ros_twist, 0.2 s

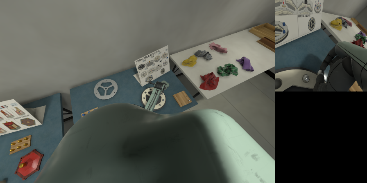R 389 -466 831, 0 -1 -100, 31 -95 1, 5, tips 22 38 128, 24 70 131, 8 54 76, -14 51 67. Base. Camera 87 -30 1678, 41 -22 -89, -47 -88 0

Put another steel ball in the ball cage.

twist: {linear: {x: 0.122, y: 0.184, z: 0.015}, angular: {x: 0.00, y: -0.01, z: 0.11}}
gripper: {position: 0.000}
thumb: {thumb_x: 0.000, thumb_y: 0.000, thumb_z: 0.000}
index: {index_x: 0.000, index_y: 0.000, index_z: 0.000}
middle: {middle_x: 0.000, middle_y: 0.000, middle_z: 0.000}
ring: {ring_x: 0.000, ring_y: 0.000, ring_z: 0.000}
cmd_vel: {linear: {x: 0.000, y: 0.000}, angular: {z: 0.00}}
